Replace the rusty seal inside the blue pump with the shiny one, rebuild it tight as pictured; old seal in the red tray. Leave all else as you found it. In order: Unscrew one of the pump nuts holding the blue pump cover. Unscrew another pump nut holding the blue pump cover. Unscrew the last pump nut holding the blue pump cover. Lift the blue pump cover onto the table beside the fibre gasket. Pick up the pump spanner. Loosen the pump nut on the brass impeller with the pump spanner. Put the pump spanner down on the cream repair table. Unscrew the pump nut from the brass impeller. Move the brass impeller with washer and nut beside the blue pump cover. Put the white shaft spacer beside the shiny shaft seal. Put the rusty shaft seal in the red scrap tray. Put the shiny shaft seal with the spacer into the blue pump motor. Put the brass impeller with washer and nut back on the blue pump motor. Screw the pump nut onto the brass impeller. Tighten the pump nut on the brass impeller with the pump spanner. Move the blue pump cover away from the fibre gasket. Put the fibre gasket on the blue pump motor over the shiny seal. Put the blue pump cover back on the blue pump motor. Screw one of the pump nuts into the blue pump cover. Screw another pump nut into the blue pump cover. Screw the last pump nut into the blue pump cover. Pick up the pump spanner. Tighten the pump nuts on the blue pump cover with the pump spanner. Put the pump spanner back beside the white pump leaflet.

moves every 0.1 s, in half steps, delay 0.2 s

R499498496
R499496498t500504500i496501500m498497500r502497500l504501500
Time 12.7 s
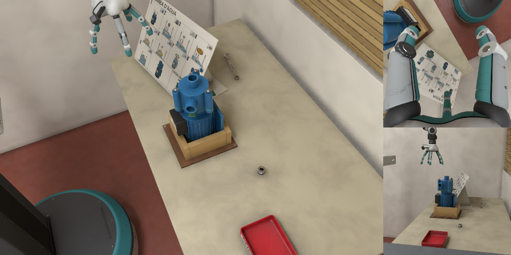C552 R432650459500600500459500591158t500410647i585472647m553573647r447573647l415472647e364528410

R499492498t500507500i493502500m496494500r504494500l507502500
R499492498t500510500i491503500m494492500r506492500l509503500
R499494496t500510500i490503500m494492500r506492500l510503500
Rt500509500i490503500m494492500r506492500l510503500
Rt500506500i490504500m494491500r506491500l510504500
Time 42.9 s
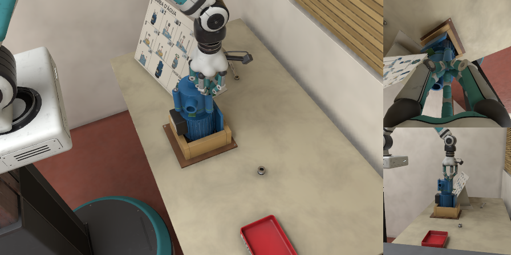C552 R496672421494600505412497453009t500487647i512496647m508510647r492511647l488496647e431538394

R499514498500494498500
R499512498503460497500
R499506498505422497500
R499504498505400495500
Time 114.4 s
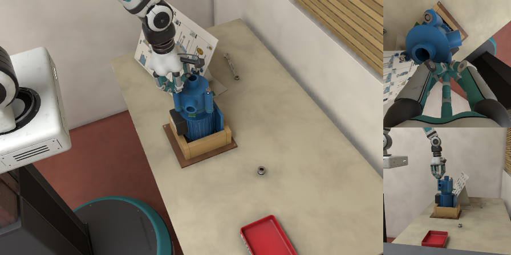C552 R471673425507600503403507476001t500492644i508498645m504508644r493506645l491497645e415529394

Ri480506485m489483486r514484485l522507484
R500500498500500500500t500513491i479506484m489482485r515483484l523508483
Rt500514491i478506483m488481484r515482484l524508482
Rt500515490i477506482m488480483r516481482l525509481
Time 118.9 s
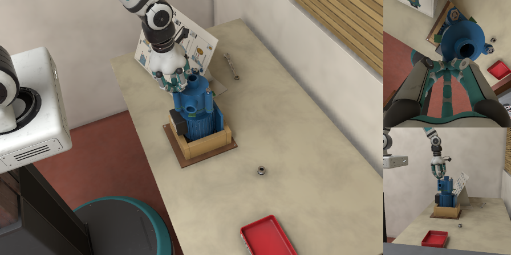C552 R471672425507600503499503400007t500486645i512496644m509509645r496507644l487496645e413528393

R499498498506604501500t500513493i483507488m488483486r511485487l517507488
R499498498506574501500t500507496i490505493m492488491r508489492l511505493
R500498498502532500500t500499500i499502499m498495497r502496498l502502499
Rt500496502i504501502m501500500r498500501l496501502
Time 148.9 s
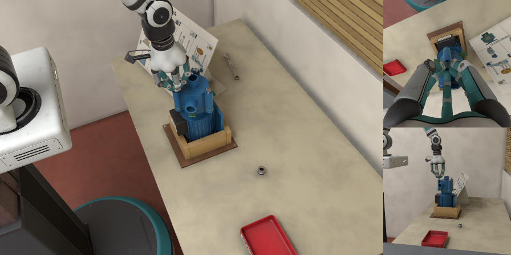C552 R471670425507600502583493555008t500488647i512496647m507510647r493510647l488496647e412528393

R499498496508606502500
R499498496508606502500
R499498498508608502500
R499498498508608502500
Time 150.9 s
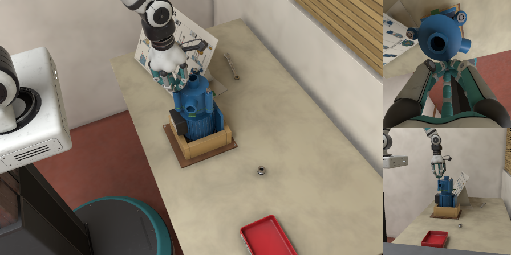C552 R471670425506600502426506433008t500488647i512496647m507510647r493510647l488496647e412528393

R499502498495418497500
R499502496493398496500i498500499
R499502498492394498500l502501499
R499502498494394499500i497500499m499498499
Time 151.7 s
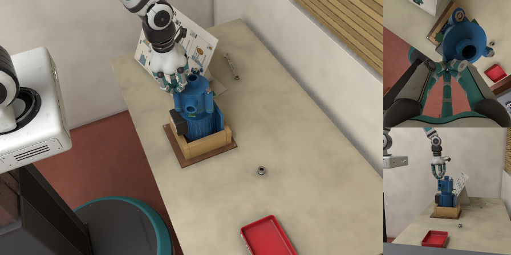C552 R471672425506600503526501403008t500488647i512497647m507510647r492510647l488496647e414528394

R499502496492394498500
R499502496494394499500m499496498l503501498
R497502495492394498500t500503499r502498499
R499502496492394498500l504501498
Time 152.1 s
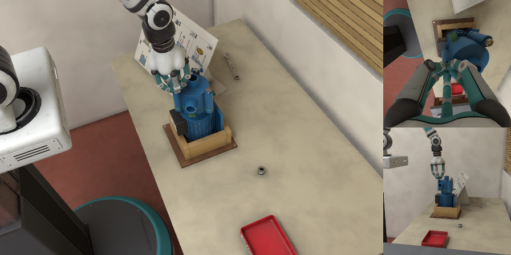C552 R471672425507600502586495449008t500488647i511497647m507510647r492510647l489496647e414528394

R499502498492394498500i496500498
R499502498495394497500m498496498r502497499l502500499
R497502495495394497500i495500498l501500500
R499502496492394498500m498496499
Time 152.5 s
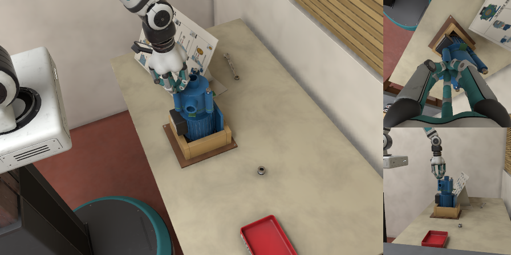C552 R471672425506600502597493525008t500489647i511497647m507510647r493510647l489497647e414528394

R499502498492394498500
R499502498493394496500r503496498
R497502495493396496500
R497502495492394498500r504496497
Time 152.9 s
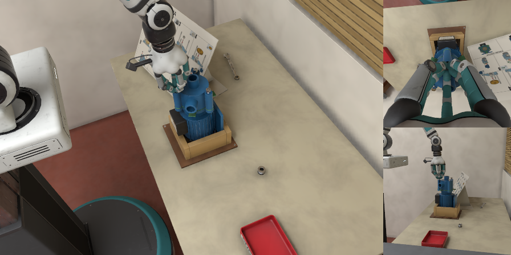C552 R471672425506600503551494586008t500489647i511497647m507510647r492510648l488496647e414528393

R499502496492394498500m499496498
R499502496493394496500
R499502498493394496500i495500498
R499502498492394498500t500503498
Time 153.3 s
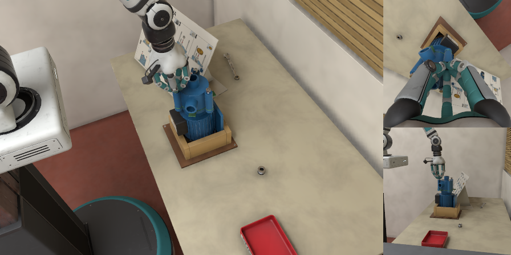C552 R471672425506600503476499597007t500489647i511497647m506509647r493509647l488496647e414528393

R499504496492394498500t500504498m499496497
R499504496494396499500i495500498m499497498r504497497
R499502496495396497500
R499502496493394496500m500498499l502501499
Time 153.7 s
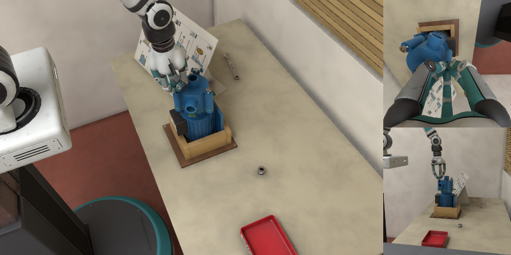C552 R471672425507600502415504552006t500489647i511496647m506509647r493509647l488496647e414528394

R499502498493404496500m500499500r503497498
R499502498496442499500t500502499i498501499m499500500l503501499
R499502498500478500500t500501499i499501499m499500500
Rt500501500l502501499
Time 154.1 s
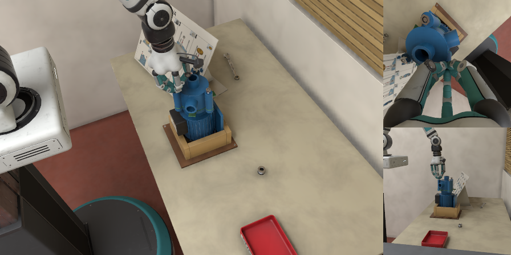C552 R471672425507600502402507480006t500489647i511496647m507509646r494509646l488496647e413528393

R499502496500500500500i498500499
Rr502497498
Rt500502499m500499500r501497499l503501499
R499498498l503502499
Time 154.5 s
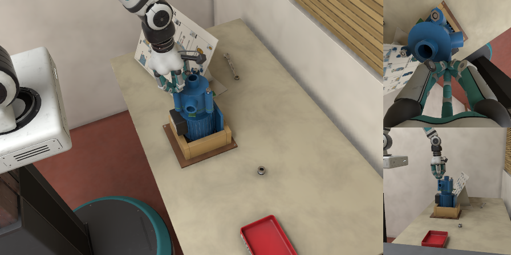C552 R471672425507600503405507471007t500488647i511497647m507509647r494509646l488496647e414528393

R499480498i497501499l503502498
R499464498500504500500t500500499i499500499m500501499r500498499l501501498
R500466498502516500500t500496499i504499499m502503499r497504500l496499499
R504476499501530502500t500492499i507498499m504506499r494507500l493498499
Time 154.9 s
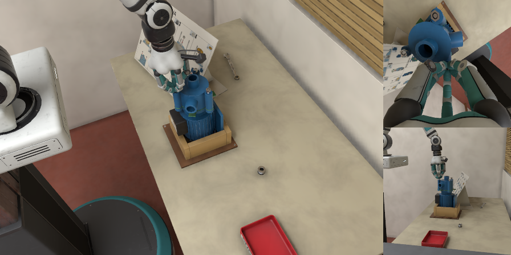C552 R471671425507600502405507471007t500488647i511496647m508510647r494508646l489496648e412528393

R510484500503552503500t500490500i510497500m505508500r493510501l490497500
R516486504503574503500t500488500i512496500m507510500r492511500l489496500
R516484504503592505500t500488500i512496500m507510500r492511500l488496500
R519482505505600505500t500489500i511496500m507509500r493510500l489496500
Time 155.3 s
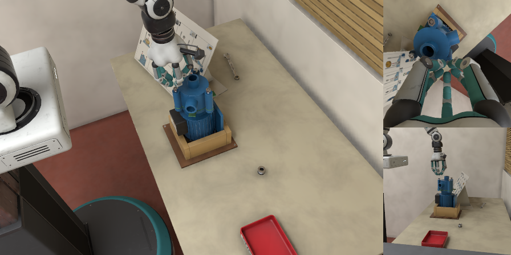C552 R472665425506600502400506493020t500481646i517495646m511514646r490514646l483495646e409526391

R519484505505604505500
R519488505503606505500
R517492506501608504500t500499500
R517494506501608502500
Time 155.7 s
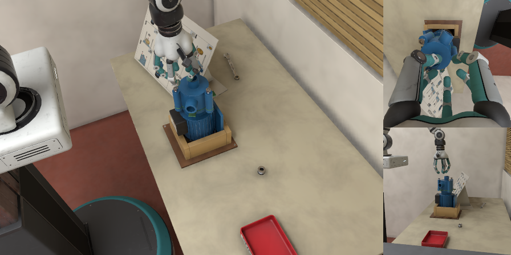C552 R476662427504600502421502561046t500468646i529490646m518525646r482525646l471490646e411527392

R519494505501606502500
R517498504501606502500
R517498504501594502500
R514498503501574502500
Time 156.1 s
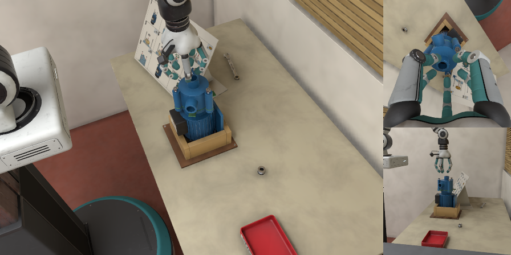C552 R481661429502600500489500599049t500467646i531490646m519526646r481527646l469490646e414528393

R508498500501552502500
R504498499500534500500
R502498499500520500500
R500498498500512500500
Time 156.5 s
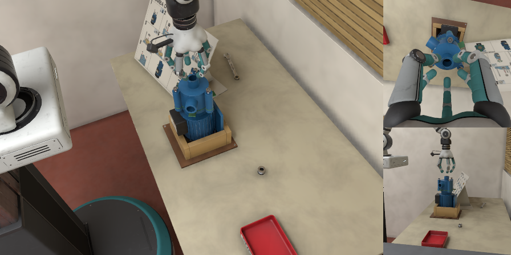C552 R484661430500600500544500590049t500467646i531490646m519526646r481527646l469490646e417530394

hold
hold
hold
hold
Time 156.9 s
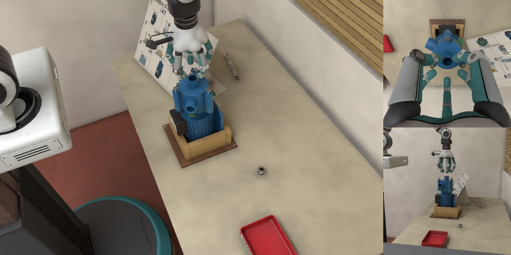C552 R484661430500600500554500584049t500467646i531490646m519526646r481527646l469490646e417530394

hold
R500526498
R500552500
R500556500
R499542498
R497526497
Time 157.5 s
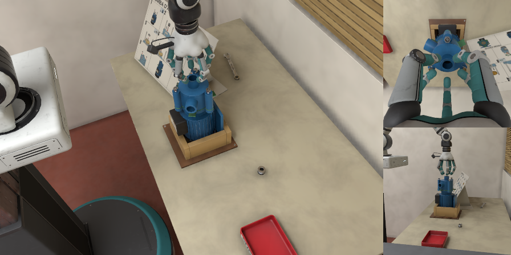C552 R484666430500600500554500584049t500467646i531490646m519526646r481527646l469490646e421532396

R497514497
hold
hold
Rt500501500i499500500m499499500r501499500l501501500
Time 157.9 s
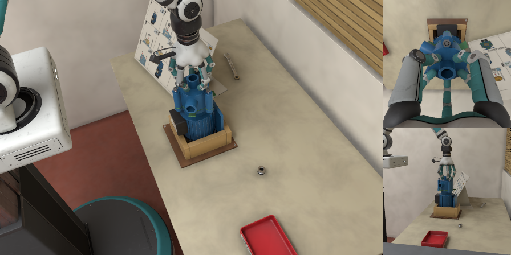C552 R484673430500600500554500584049t500467646i531490646m519526646r481527646l469490646e424534398

Rt500505500i496501500m497497500r503496500l504502500
hold
Rt500505500i496502500m497496500r503496500l504501500
Rt500505500i496502500m497496500r503496500l504501500
Rt500505500i496502500m497496500r503496500l504501500
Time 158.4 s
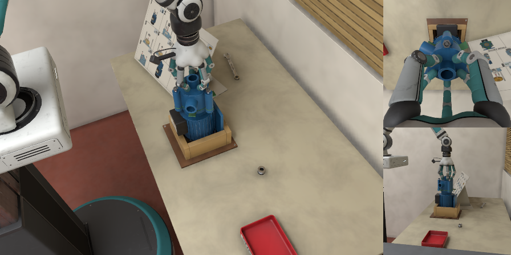C552 R484673430500600500554500584043t500471646i528490646m517524646r483524647l471491646e424535398

Rt500505500i496501500m497496500r503496500l504501500
Rt500505500i496501500m497496500r501498500l504501500
Rt500499500i496501500m500499500r500500499l504501500
Ri496501500r500500499l501500500
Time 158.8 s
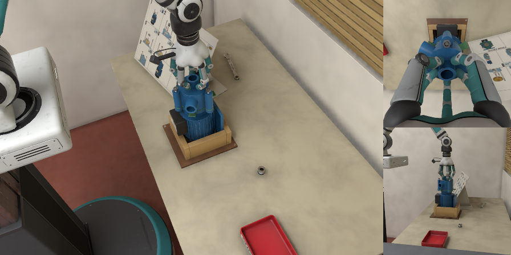C552 R484673430500600500554500584033t500476647i524492646m514520647r485521647l476492646e424535398

Rt500507497i493502497m494492496r506492496l508502497
Rt500518491i480506488m486481487r514480488l521507488
Rt500526485i469510477m480472477r521471478l532511477
Rt500527483i467511475m479471474r521470475l534511475
Rt500526484i468510476m479471475r520471476l533511476
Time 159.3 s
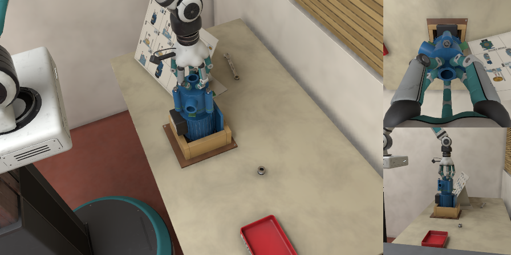C552 R484674430500600500554500584030t500478646i521493646m513518646r486519646l478493646e424535398

hold
hold
Ri468509477r519470476
hold
hold
R499496498
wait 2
R499486498
R499478498
R500474498
R500476498
R500472498
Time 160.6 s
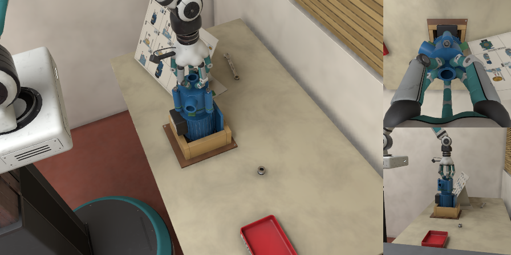C552 R484672430500600500553500584028t500478646i521494646m513518646r487519646l479492646e424534398

hold
hold
Rm479472476l532512477
hold
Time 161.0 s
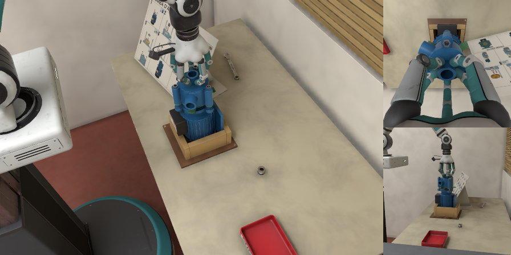C552 R484670430500600500553500584028t500478646i521494646m513518646r487519646l479493646e422533397

hold
hold
hold
R499492498
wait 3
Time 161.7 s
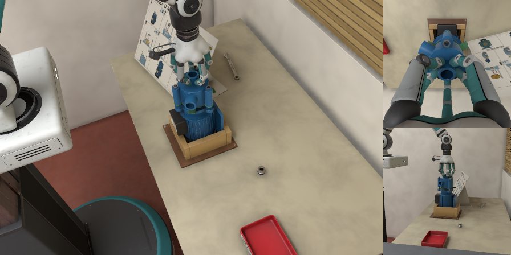C552 R484670430500600500553500585028t500478646i521494646m513518646r487519646l479493646e422533397

R499468498i468508478r518469476
R499446496
R499432496i468510477r520471476l532511476
R499432498
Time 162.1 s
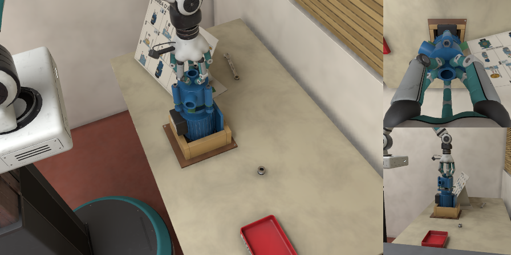C552 R484667431500600500553500585028t500478646i521493646m513518646r487519646l479493646e421533397

R500430498
R500432498
R504438499
R516450502
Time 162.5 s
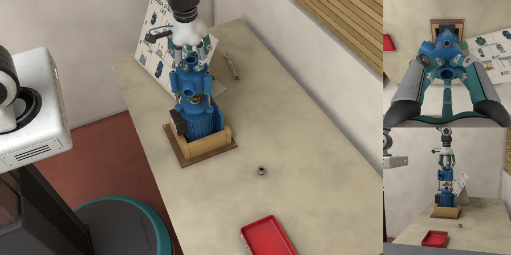C552 R484655430500600500553500584028t500478646i521494646m513518646r487519646l479493646e415528393

R539466507
R563482513
R582490518
R590492520
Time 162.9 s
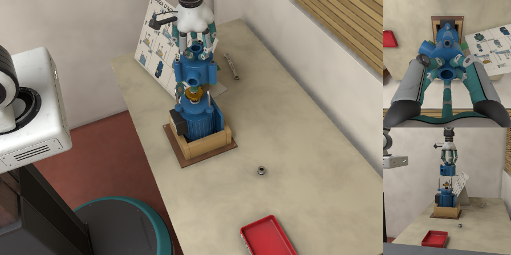C552 R490647432500600500554500584028t500478646i521494646m513518646r487519646l479492646e413528392

R591496522
R589506522500498498500
R584524518
R574542516
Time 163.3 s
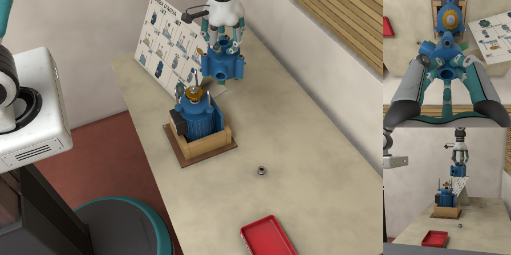C552 R510649437499600500553501584028t500478646i521494646m513518646r487519646l479492646e427536397

R555562511
R539574509
R528582505i468509477r521471476l532513476
R524582504
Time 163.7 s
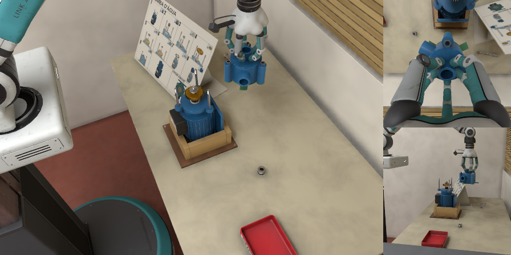C552 R525662441499600500553501585028t500478646i521494646m513518646r487519646l479492646e441549403

R522584503
R522584503
R522584503500502498500
R522582503
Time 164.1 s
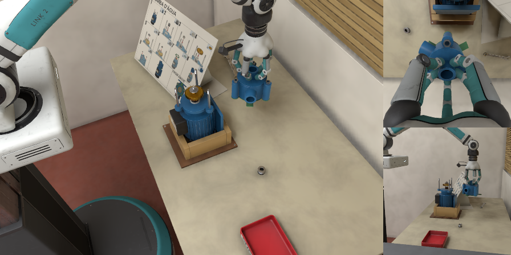C552 R530682442500600500553500585028t500478646i521494646m513518646r487519646l479493646e451562407

R522582503
R520580503
R516572502m480471475l532512476
R510558500
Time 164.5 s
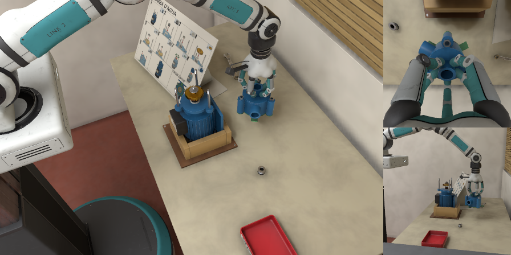C552 R535703444500600500554500584028t500478646i521494646m513518646r487519646l479493646e458578410

R504546499
R500534498
R499522498
R499512498
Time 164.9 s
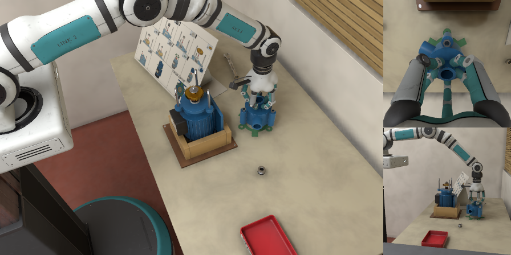C552 R537717444500600500554500584028t500478646i521494646m513518646r487519646l479493646e462592411

R499504498
R499508498t500520489i474507484m484477483r516477484l525510484
Rt500507497i491502496m494492496r506491496l509504496
Rt500499500i500500501m500501500r500500501l499500500
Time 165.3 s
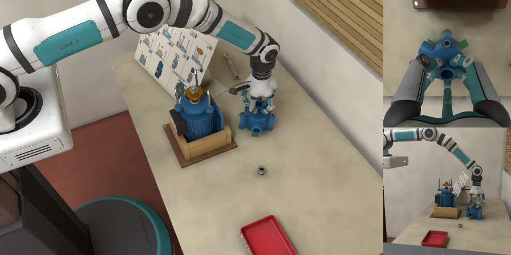C552 R538722444500600500554500584028t500478646i521494646m513518646r487519646l479493646e462597411

Ri501500500r500501500
R497504497t500500499m500500499r500501499
Rt500500499i500500499m500500499r500501499l500500499
Rt500498499i502499499m501502499r498502499l498500499
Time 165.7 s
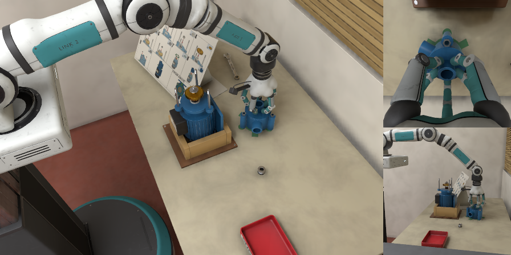C552 R538722444501600500554500584033t500475647i523493647m514519647r487521647l477492646e463598411

Rt500493500i506498499m504506500r495505500l493498500
Rt500491500i509497499m506509500r494506500l490498500
Rt500494501i506497501m504506501r496504501l493498501
Rt500496501m502503501l497499501
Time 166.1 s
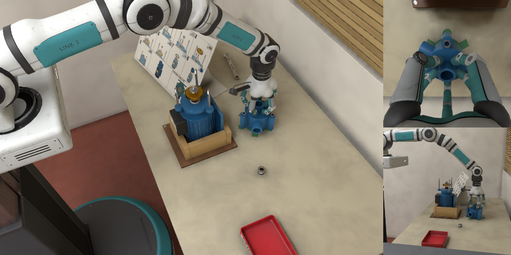C552 R538722444500600500554500584040t500472646i526492646m516522646r484524646l473491646e463598411

Rt500498501
hold
Rt500498500l501500500
hold
Rt500499500
Rt500501500i501500500
R497496497t500501500i503499500m501502500r498501500l499500500
R497472497l498500500
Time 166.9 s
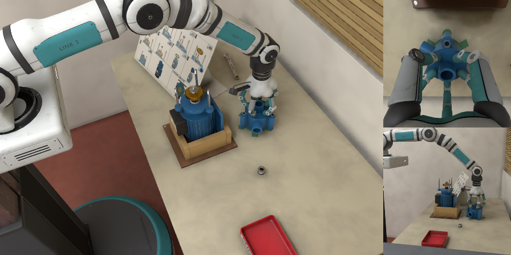C552 R538722444500600500554500584051t500465647i531490646m519526647r481527647l469490647e463598411

R499444498t500502500i499500500m499499500r501498500l502501500
R500414498t500505500i496501500m497496500r503496500l505502500
R500404498t500505500
R500410498t500505500i496502500m497496500r503496500l505501500
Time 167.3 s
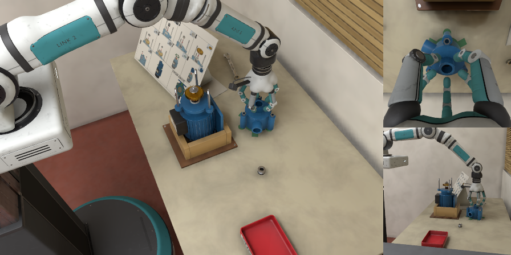C552 R537715444501600500554500584050t500467647i532489646m519527647r480526647l469490647e462593411

R499428498t500505500i496502500m497496500r503496500l504501500
R499458498i496502500m498496500
Rt500502499i497501499m498497499r502497499l504501499
Rt500508497i489503496m493490495r507490495l512504495
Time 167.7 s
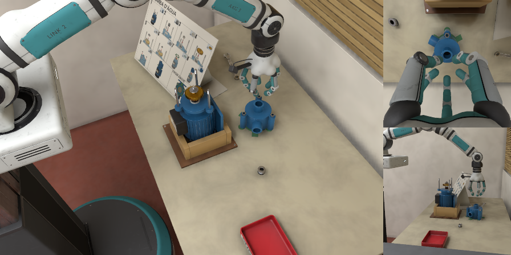C552 R537698444501600500554500584038t500474647i527491647m516522647r484522647l474492647e459580410

Rt500500501i498500500m500499500r501500500l501500500
Rt500499501m501501501 B500501500
B504507500
Rl497499501 B510520500
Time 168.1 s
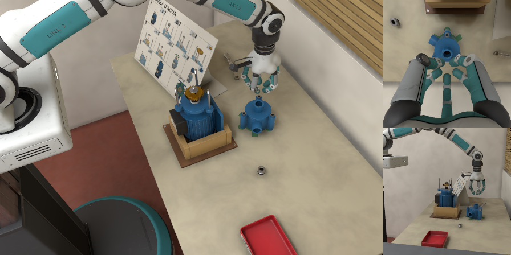C552 R537697444500600500554500584027t500478646i521493645m513517645r488517645l481494645e458579410

B516534500
R498500508 B521544501
B525550501
B526551501
